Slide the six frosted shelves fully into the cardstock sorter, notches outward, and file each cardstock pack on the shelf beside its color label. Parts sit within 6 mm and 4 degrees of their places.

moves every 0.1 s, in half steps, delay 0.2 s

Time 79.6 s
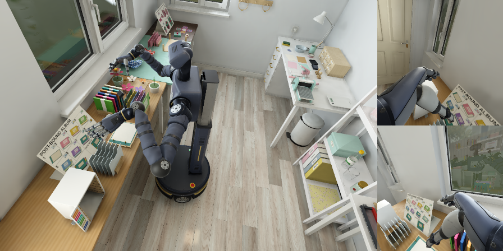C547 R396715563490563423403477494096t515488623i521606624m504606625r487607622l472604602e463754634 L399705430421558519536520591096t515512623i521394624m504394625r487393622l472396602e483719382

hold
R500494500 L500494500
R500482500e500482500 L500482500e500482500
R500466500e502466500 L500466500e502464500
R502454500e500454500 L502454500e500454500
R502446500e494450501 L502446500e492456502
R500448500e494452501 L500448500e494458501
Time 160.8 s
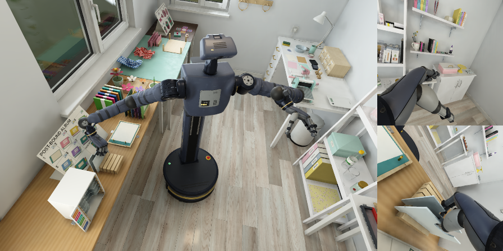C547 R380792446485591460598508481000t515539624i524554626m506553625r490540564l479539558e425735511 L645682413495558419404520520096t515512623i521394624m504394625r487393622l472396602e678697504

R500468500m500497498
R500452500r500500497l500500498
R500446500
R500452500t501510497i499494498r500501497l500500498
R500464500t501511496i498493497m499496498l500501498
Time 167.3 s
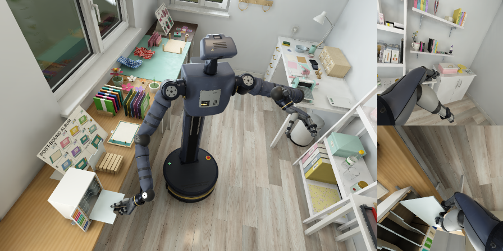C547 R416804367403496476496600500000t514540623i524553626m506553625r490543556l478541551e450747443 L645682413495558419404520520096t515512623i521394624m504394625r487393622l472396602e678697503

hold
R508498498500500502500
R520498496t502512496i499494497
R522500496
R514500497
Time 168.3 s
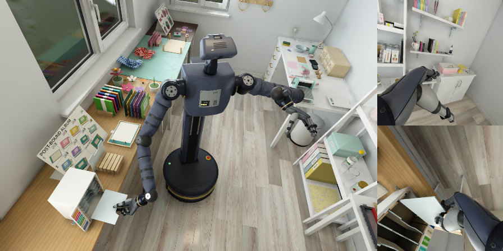C547 R420803366403495476495600500000t515540624i525553625m506553625r490543556l478541551e452747442 L645682413495558419404520521096t515512623i521394624m504394625r487393622l472396602e678697503

R498500500493494503500
R494500503
R492498502498498500500
R492498502
R492498502
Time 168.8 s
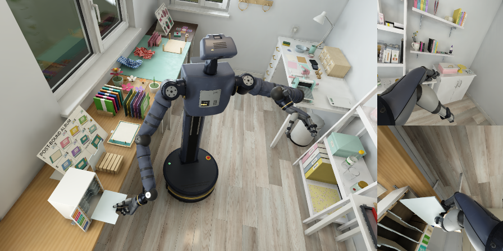C547 R420803366404493474494600497000t515540624i525553625m506553625r490543556l478541551e451747444 L645682413495558419404520520096t515512623i521394624m504394625r487393622l472396602e678697503

hold
hold
hold
R498500500
R494500501498498502500
R490500502
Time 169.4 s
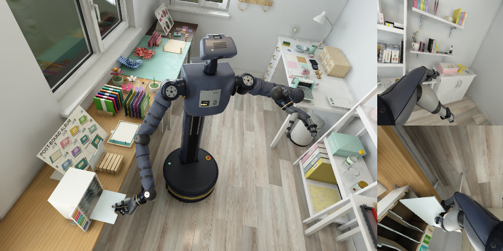C547 R418803366404493473494600497000t515540624i525553625m506553625r490543556l478541551e450747444 L645682413495558419404520520096t515512623i521394624m504394625r487393622l472396602e678697503

R488500502
R488498502
R490498502
R490500502
R490500502
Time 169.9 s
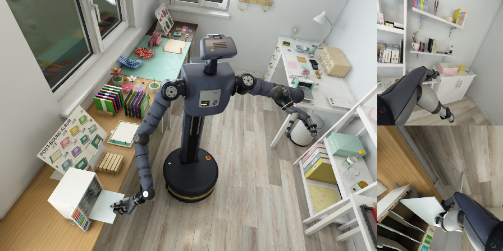C547 R416803367404492473493600496000t515540624i525553625m506553625r490543556l478541551e448747445 L645682413495558419404520520096t515512623i521394624m504394625r487393622l472396602e678697503

R492500502
R496498501
hold
hold
hold
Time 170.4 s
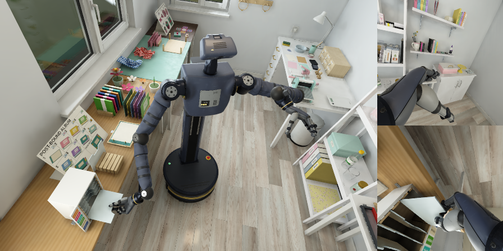C547 R414803367404492472493600496000t515540624i525553625m506553625r490543556l478541551e447747446 L645682413495558419404520520096t515512623i521394624m504394625r487393622l472396602e678697503

R480500504
R459500508
R443500511
R441500511t503512496
R439500512
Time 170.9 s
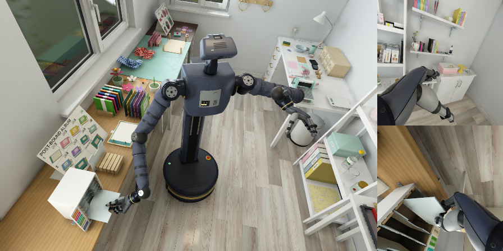C547 R408803368404492472493600496000t515540624i525553625m506553625r490543556l478541551e445746446 L645682413495558419404520521096t515512623i521394624m504394625r487393622l472396602e678697503

R439498512
R439500512
R439500512
R445500511
R453498509
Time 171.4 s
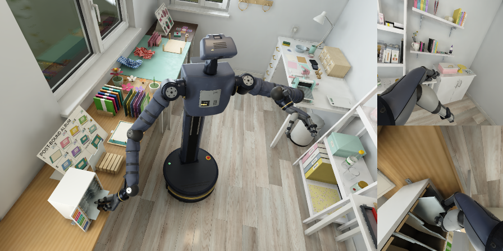C547 R392803371404492473493600496000t515540624i525553625m506553625r490543556l478541551e439743449 L645682413495558419404520520096t515512623i521394624m504394625r487393622l472396602e678697503

R467498506
R478500504t502510496i498495498m500496498
R488500502t501508498i498496499m500497499
hold
hold
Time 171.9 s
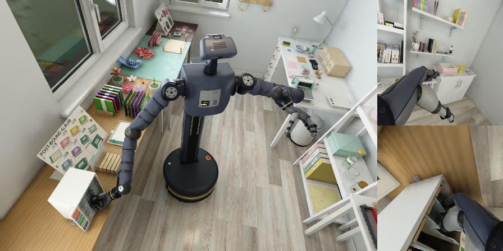C547 R382803373404492472493600496000t515539624i524553625m506553625r490543556l478541551e436741450 L645682413495558419404520520096t515512623i521394624m504394625r487393622l472396602e678697503

Rt502510496i499494498m499496498
Rt501508497i499495498m499497498
Rt500503499i500499499m500499499
Rt500499500i500501500m501501500
Rt500498500i500503500m501502500
Rt500496500i500504500m500504500
Rt500496500m500504500
Ri500503500
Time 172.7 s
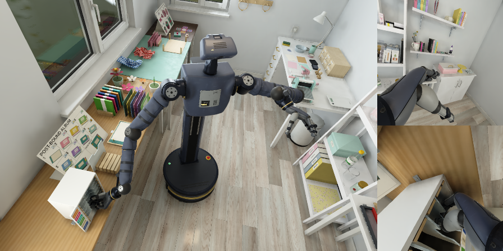C547 R382803373404492472493600496002t515538624i524555625m507555625r490543556l478541551e436741450 L645682413495558419404520520096t515512623i521394624m504394625r487393622l472396602e678697503

Rt501497500
Rt501497500
R500498502502500498500
R502498502t501496501
R520498498
R542498494
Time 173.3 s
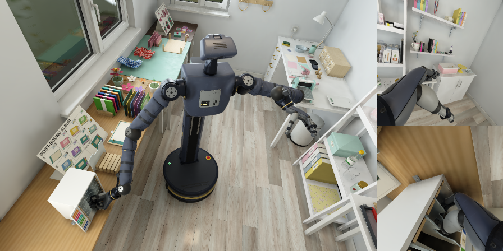C547 R382803373404492473493600497009t515535624i524559625m507559625r490543556l478541551e437741450 L645682413495558419404520520096t515512623i521394624m504394625r487393622l472396602e678697503

R559500489t500501500i500501500r500499502l500499502
R563500488r500498504l500499503
R558494495499500496500t499502500r500499503
R548484505498502490500r500499506l501499505
R543468520498504480500r500499505
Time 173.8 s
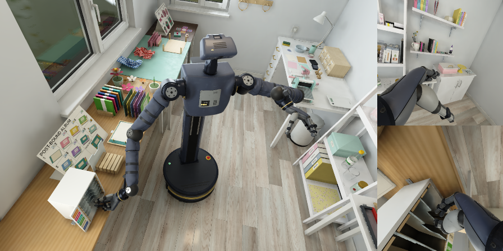C547 R394803371404493472494600497011t516533624i524559625m507559625r490541558l478540553e439742449 L645682413495558419404520520096t515512623i521394624m504394625r487393622l472396602e678697503

R545452530499504472500r500500504l500500503
R544442536497504466500r500500502l500500502
R538436539497506464500r500500502l500500502
R528434541499506462500
R521432545499504462500
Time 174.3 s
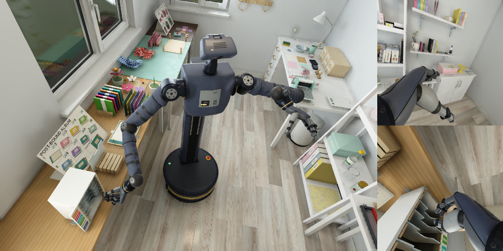C547 R407793378404515475517598494010t515534624i524560625m507559625r490541564l478540558e429738457 L645682413495558419404520520096t515512623i521394624m504394625r487393622l472396602e678697503

R509432549499504462500
R500436551499504464500r500500501
R491444549497502466500e458438557
R486452545498502468500e479476569
R477458549498502470500e493504579
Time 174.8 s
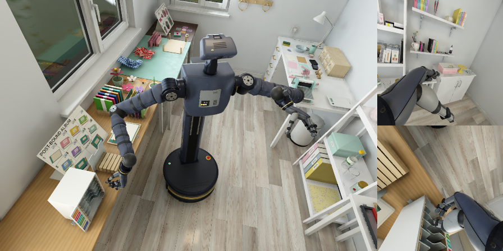C547 R411775391416549476552585492010t515534624i524560625m507559625r490541566l478540559e411718473 L645682413495558419404520521096t515512623i521394624m504394625r487393622l472396602e678697503

R464460556496502468500
R451464564496502466500
R439472573494502467500
R432484580493502465500
R428496583491502465500
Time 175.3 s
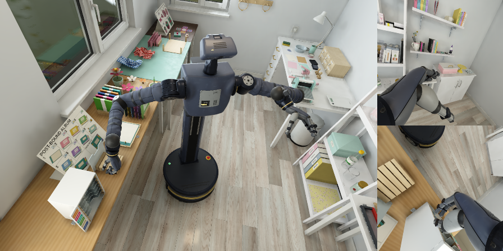C547 R403766405433569474573567489010t515534624i524560625m507559625r490541566l478540559e412721491 L645682413495558419404520520096t515512623i521394624m504394625r487393622l472396602e678697504

R429504585491500465500
R429514587491500465500
R431522587491502463500
R437532585489502465500
R444536580490502467500
